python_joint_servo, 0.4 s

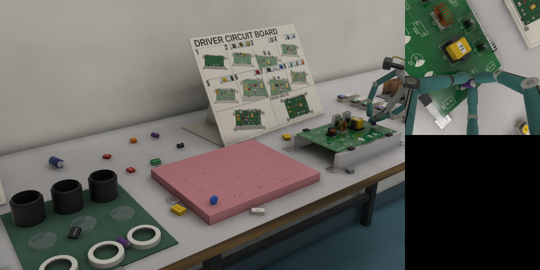R joints 89 136 -109 103 -86 35 -131, 218 -722 65, 49 -24 -84, -1 -96 27, 10, tips 0 -11 200, 8 5 199, -12 7 199. Torso joints 347. Base. Camera 81 426 457, 46 -80 -38, -87 -50 0
arm.servo_j([1.555, 2.368, -1.905, 1.790, -1.509, 0.619, -2.280])
arm.gripper.move(0.010)
arm.move_thumb(0.000, -0.011, 0.200)
arm.move_index(0.008, 0.005, 0.199)
arm.move_middle(-0.012, 0.007, 0.199)
torso.move(0.347)
base.move(0.000, 0.000, 0.000)

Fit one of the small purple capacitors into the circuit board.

arm.servo_j([1.570, 2.370, -1.908, 1.778, -1.477, 0.635, -2.347])
arm.gripper.move(0.000)
arm.move_thumb(0.000, -0.007, 0.198)
arm.move_index(0.006, 0.004, 0.198)
arm.move_middle(-0.007, 0.003, 0.197)
